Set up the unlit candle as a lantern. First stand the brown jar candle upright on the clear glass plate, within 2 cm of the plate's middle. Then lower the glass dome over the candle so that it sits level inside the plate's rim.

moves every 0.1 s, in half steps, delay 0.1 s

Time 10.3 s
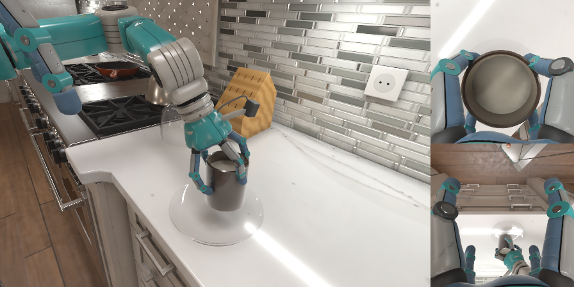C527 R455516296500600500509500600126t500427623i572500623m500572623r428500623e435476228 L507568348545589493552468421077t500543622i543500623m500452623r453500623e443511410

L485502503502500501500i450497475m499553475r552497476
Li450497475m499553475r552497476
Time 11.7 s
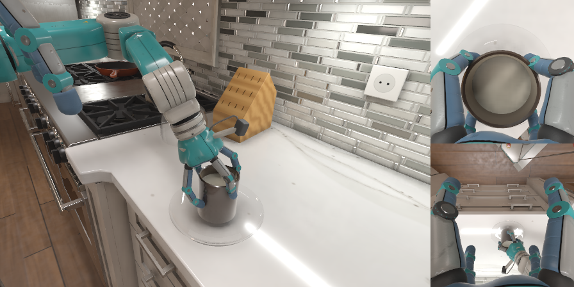C527 R455517296500600500509500600126t500427623i572500623m500572623r428500623e435476228 L505577349544590493552468421077t500543622i544500623m500452623r453500623e443515412

Lt500501500i501500500m500499500r499500500
Lt500502500i502500500m500498500r498500500
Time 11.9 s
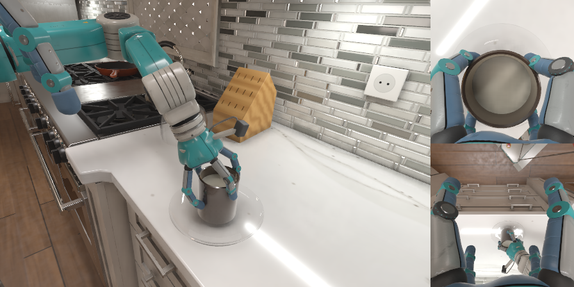C527 R455516296500600500509500600126t500427623i572500623m500572623r428500623e435476228 L505577349544590494552469421079t500544622i544500623m500451623r452500623e443515412

Lt500502500i502500500m500497500r497500500
Lt500503500i503500500m500497500r497500500
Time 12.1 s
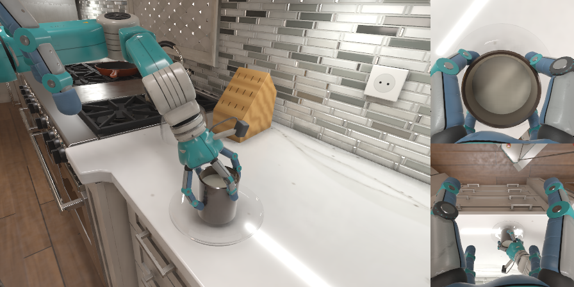C527 R455517296500600500509500600126t500427623i572500623m500572623r428500623e435476228 L505577349544590494552469421084t500546622i546500623m500449623r450500623e443515412

Lt500513501i513500500m500489500r489500500
L497496500t500518500i518500500m500485500r485500500
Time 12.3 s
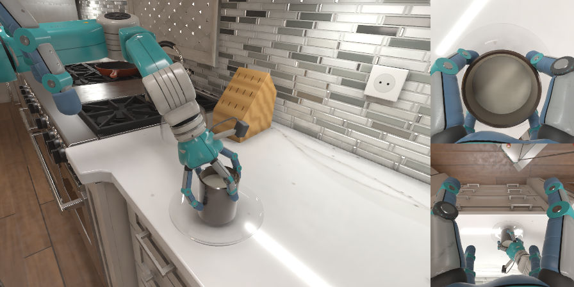C527 R455517296500600500509500600126t500427623i572500623m500572623r428500623e435476228 L505577349544590494552469421087t500549622i548500623m500448623r448500623e443515412

Lt500517500i515500500m500490500r489500500
Lt500507500i508500500
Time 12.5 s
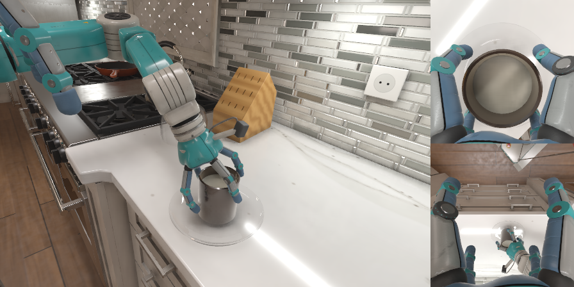C527 R455517296500600500509500600126t500427623i572500623m500572623r428500623e435476228 L505577349544590493552469421110t500561623i560500623m500438623r439500623e443515412

Lt500501501i502500500
Lt500498501
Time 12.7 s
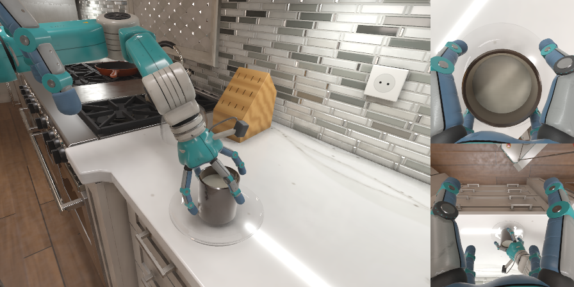C527 R455517296500600500509500600126t500427623i572500623m500572623r428500623e435476228 L505577349544590493552469421116t500566622i564500623m500436623r436500623e443515412

L500494500
L500486500
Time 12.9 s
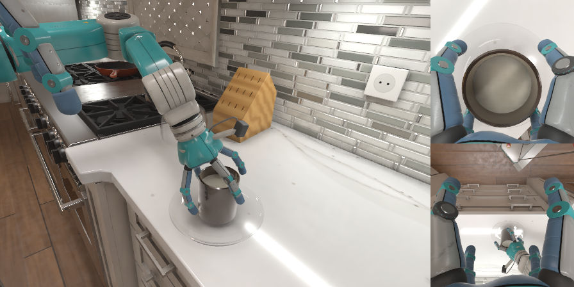C527 R455517296500600500509500600126t500427623i572500623m500572623r428500623e435476228 L505577349544590493552469421115t500564623i564500623m500436623r436500623e443515412

L497472500
L497450500
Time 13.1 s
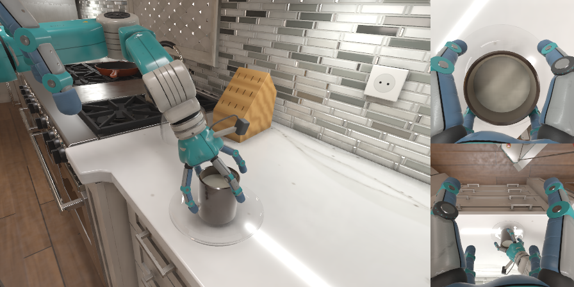C527 R455517296500600500509500600126t500427623i572500623m500572623r428500623e435476228 L505575349544590493552468421115t500564623i564500623m500436623r436500623e443515412

L497430500t500498500i498500500m500502500r502500500
L500412500t500499500i499500500m500501500r501500500
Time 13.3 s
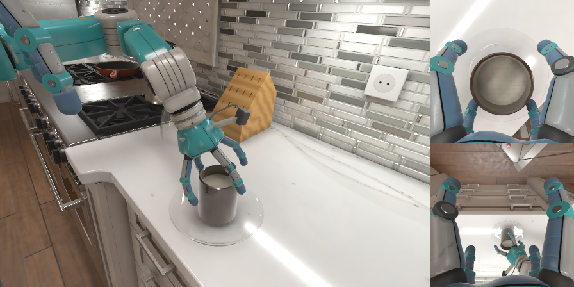C527 R455517296500600500509500600126t500427623i572500623m500572623r428500623e435476228 L505569349544590493552468421114t500564623i564500623m500436623r436500623e442513412

L500400500502498501500t500498500
L498394499502498504500t500491501i487500502m500514502r514500502e494448488
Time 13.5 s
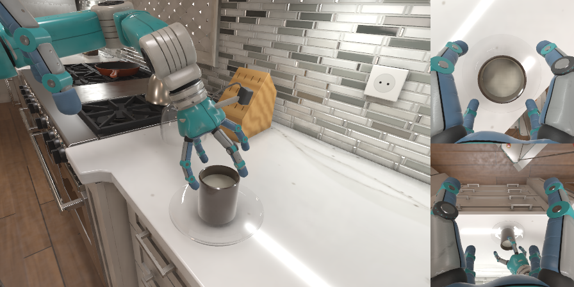C527 R455516296500600500509500600126t500427623i572500623m500572623r428500623e435476228 L505560349544590493552468421112t500563623i563500623m500437623r437500623e441509412

L495398506504498508500t500497500i496500500m500504500r504500500
L488414531505498509500t500497500i497500500m500503500r503500500
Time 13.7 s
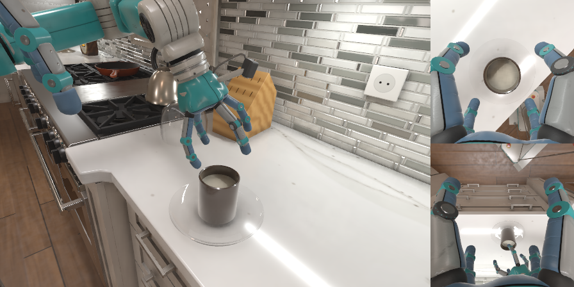C527 R455516296500600500509500600126t500427623i572500623m500572623r428500623e435476228 L505549349542590495554470421102t500558624i558500624m500443624r443500624e441504411

L481440559505498509500t500498500i495500500m500505500r505500500
L474468584505498509500t500483500i474500499m500526499r526500499
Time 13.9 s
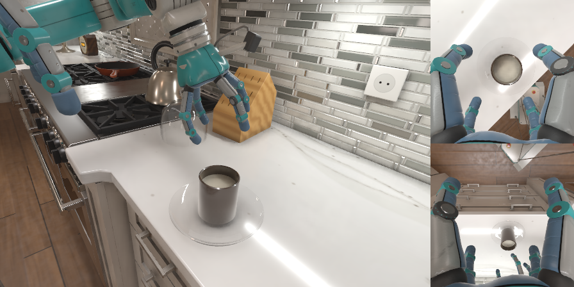C527 R455517295500600500509500600126t500427623i572500623m500572623r428500623e435476228 L503541353539592497555474421101t500558624i557500624m500443624r443500624e439500411

L470488596505500509500t500498499i497500499m500503499r503500499
L467496599504500508500t500499499i502500499m500497499r498500499
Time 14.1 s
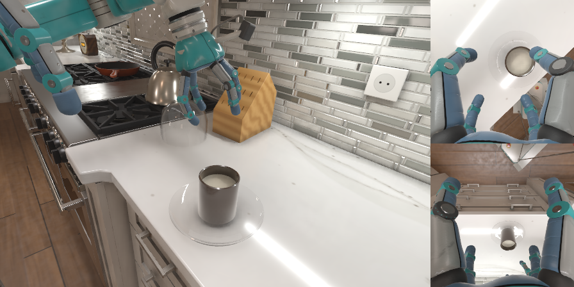C527 R455517296500600500509500600126t500427623i572500623m500572623r428500623e435476228 L500538363536593499557477421080t500549624i545500624m500456624r456500624e435498415

L468498598504498508500t500502499i507500499m500492499r492500499
L470498599505498509500t500498500
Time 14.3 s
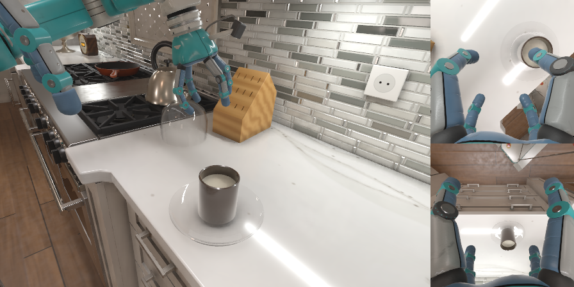C527 R455516296500600500509500600126t500427623i572500623m500572623r428500623e435476228 L496538376532595500558480421089t500552623i550500623m500450623r450500623e425499423

L470498599505498509500t500497500i497500500m500503500r503500500
L469498600504498508500t500495500i492500500m500508500r508500500
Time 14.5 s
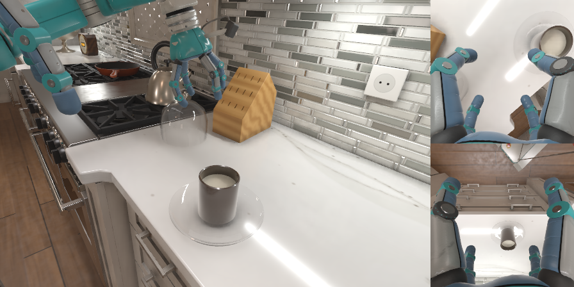C527 R455516296500600500509500600126t500427623i572500623m500572623r428500623e435476228 L493538384530595502558483421087t500551623i550500623m500450623r450500623e422499425

L467498599505498507500t500485498i478500497m500522497r522500497
L469496600505498507500t500496500i497500500m500503500r503500500
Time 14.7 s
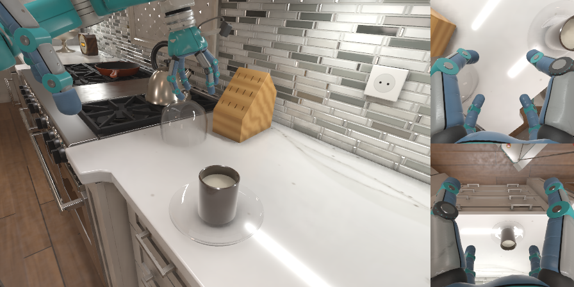C527 R455516296500600500509500600126t500427623i572500623m500572623r428500623e435476228 L490539395527596503559486421080t500548623i546500623m500454623r454500623e416499429

L470496596504498508500t500493500i491500499m500509499r510500499
L470498596505498509500t500502501i506500501m500495501r494500501
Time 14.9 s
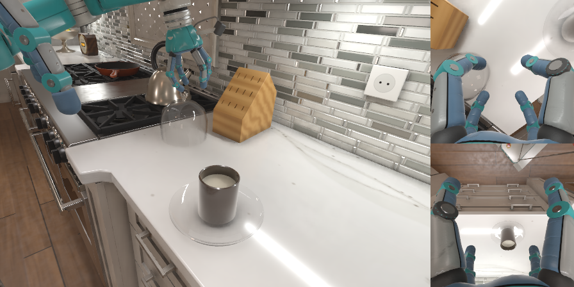C527 R455516296500600500509500600126t500427623i572500623m500572623r428500623e435476228 L486538406524597505560489421066t500541623i538500623m500462623r462500622e410500431

L470498599505498509500i500500501m500500501r500500501
L469498600505498509500t500499500i502500500r498500500
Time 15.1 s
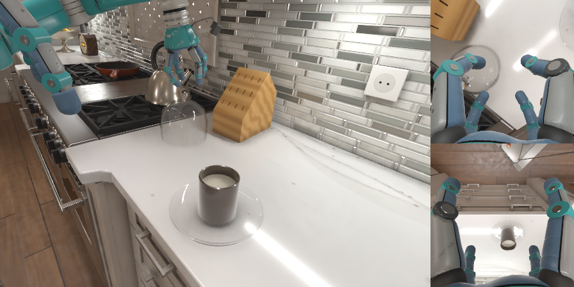C527 R455516296500600500509500600126t500427623i572500623m500572623r428500623e435476228 L483539416521598507561492421066t500541623i538500623m500462623r462500623e405500433

L470500596505498507500t500496500i498500500m500502500r502500500
L474510581505500507500t500491498i487500497m500513497r513500497
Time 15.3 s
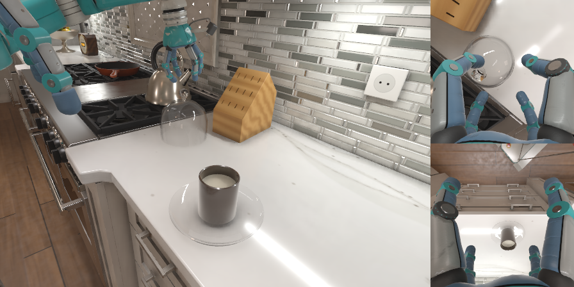C527 R455516296500600500509500600126t500427623i572500623m500572623r428500623e435476228 L480539427518598508562496421067t500541623i539500623m500461624r461500623e401500434

L479520565503500505500t500497500i498500500m500502500r502500500
L486520540502498504500t500494499i491500498m500509498r509500498
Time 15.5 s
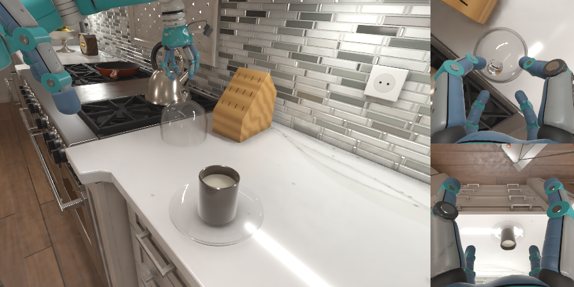C527 R455516296500600500509500600126t500427623i572500623m500572623r428500623e435476228 L477540435515598510562498421056t500536622i533500622m500467622r467500622e398500435

L491516521503498502500t500502501i504500501m500496501r495500501
Li504500501r496500501
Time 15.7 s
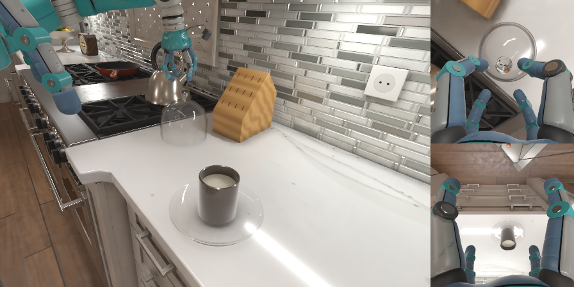C527 R455516296500600500509500600126t500427623i572500623m500572623r428500623e435476228 L476543439514598510562499422053t500534622i532500622m500468622r468500622e397500435

L499500502
Lt500501500
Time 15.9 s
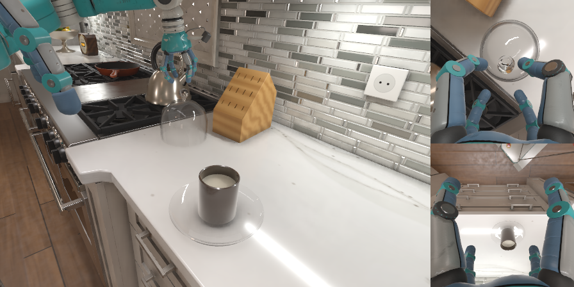C527 R455516296500600500509500600126t500427623i572500623m500572623r428500623e435476228 L475544439514598511563500422058t500536623i535500623m500465623r465500623e397501435

hold
L500498500t500499500i499500500
L500506500i499500500
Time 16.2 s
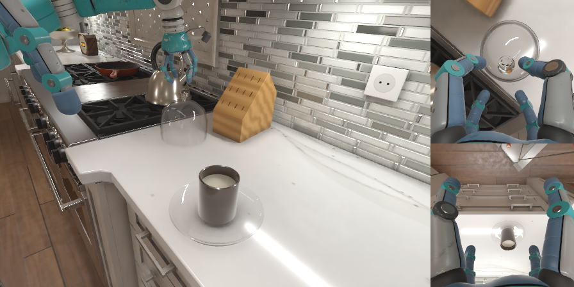C527 R455516296500600500509500600126t500427623i572500623m500572623r428500623e435476228 L475544439514598511563500422059t500537623i537500623m500464623r464500623e397501435

L502518501500502500500m500501500r501500500
L506534502t500496499i494500499m500506499r506500499
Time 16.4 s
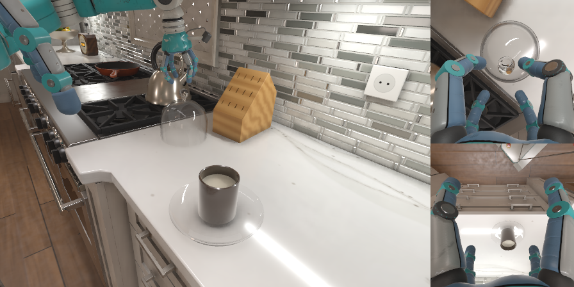C527 R455516296500600500509500600126t500427623i572500623m500572623r428500623e435476228 L476544439514598511563500422059t500536623i536500623m500464623r464500623e397501435

L507546501499502502500t500497500i497500500m500503500r504500500
L504550501t500497499i495500499m500504499r504500499
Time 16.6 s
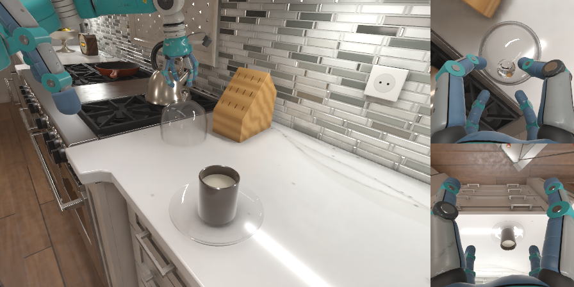C527 R455516296500600500509500600126t500427623i572500623m500572623r428500623e435476228 L476548440514598511562500421057t500535623i535500623m500465623r465500623e397501435

L500546500t500494499i491500498m500509498r509500498
L498534499t500493500i493500500m500507500r507500500
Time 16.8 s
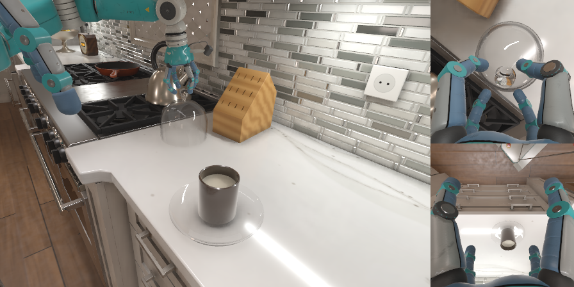C527 R455517296500600500509500600126t500427623i572500623m500572623r428500623e435476228 L477554440513599511562500421052t500533623i532500623m500468623r468500623e398502436

L498520499t500490501i490500501m500510501r510500501
L500508500t500491501i491500501m500509501r509500501
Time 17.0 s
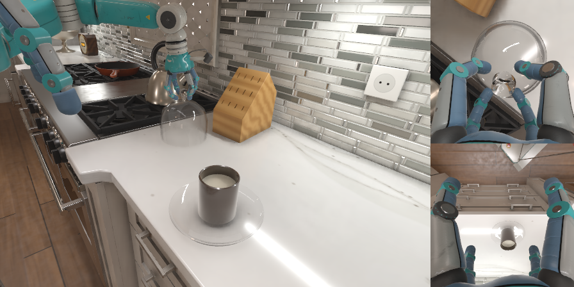C527 R455516296500600500509500600126t500427623i572500623m500572623r428500623e435476228 L477558440513599511562500421043t500529622i527500622m500473622r473500622e398503436

Lt500489501i489500501m500510501r510500501
Lt500488500i488500500m500512500r512500500
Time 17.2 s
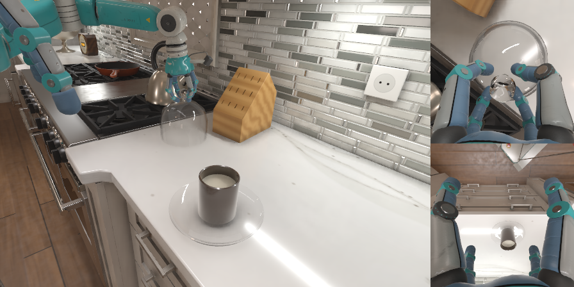C527 R455516296500600500509500600126t500427623i572500623m500572623r428500623e435476228 L477559440513599511561500421033t500523623i523500623m500477623r477500623e398503436

Lt500498499i497500499m500503499r503500499
Lt500495497i491500496m500509496r509500496
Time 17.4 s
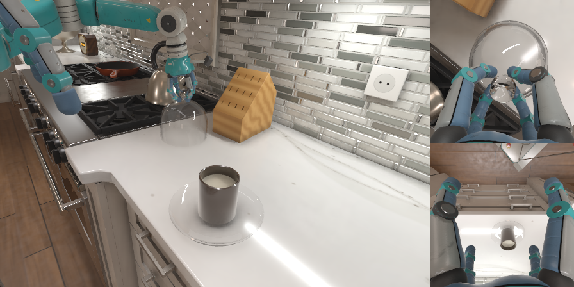C527 R455516296500600500509500600126t500427623i572500623m500572623r428500623e435476228 L477559440513599511561500421020t500517624i517500624m500483624r483500624e398503436

Lt500492495i489500493m500511493r512500493
Li489500494m500511494
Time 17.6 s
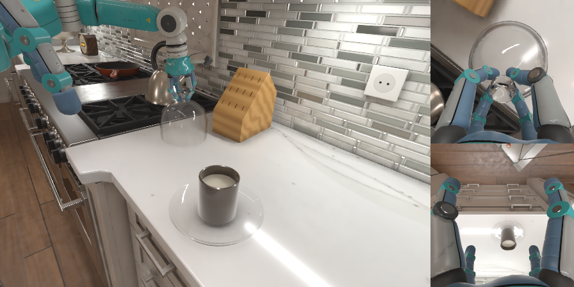C527 R455516296500600500509500600126t500427623i572500623m500572623r428500623e435476228 L477559440513599511561500421017t500516623i514500622m500486622r485500623e398503436

Lm500509496
Li491500496
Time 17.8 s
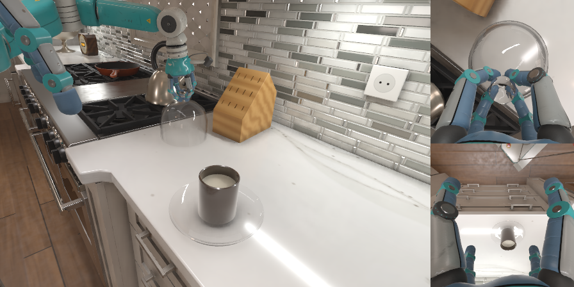C527 R455516296500600500509500600126t500427623i572500623m500572623r428500623e435476228 L477560440513599511562500421012t500513621i512500621m500488621r486500622e398503436

Lt500495498
L498492499
hold
L498492499
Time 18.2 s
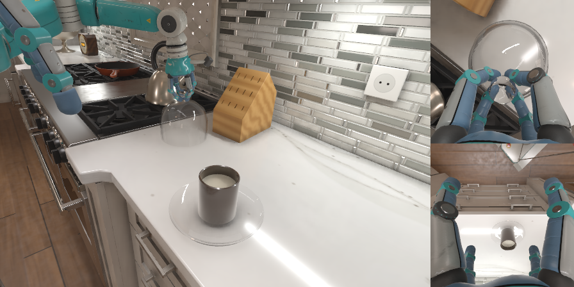C527 R455516296500600500509500600126t500427623i572500623m500572623r428500623e435476228 L477559440513599511562500421012t500514622i512500621m500488621r486500622e398503436

hold
hold
